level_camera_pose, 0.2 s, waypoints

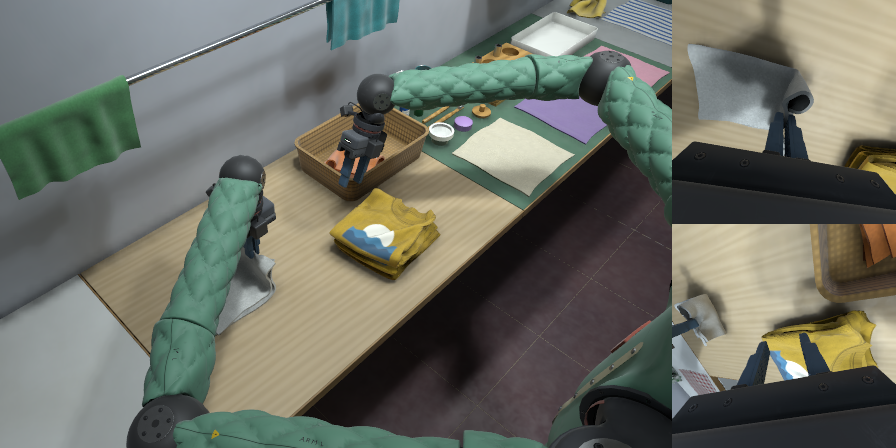R 50 877 1008, -24 94 -24, 66 34 67, 43. L -167 937 837, 0 100 0, 70 0 71, 4. Base. Camera 1027, 1 71 70, 100 -2 0
R513719502476594476566534567043 L458734459500600500570500571004 B500500500

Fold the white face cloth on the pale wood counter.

L455731456506600506570491571000
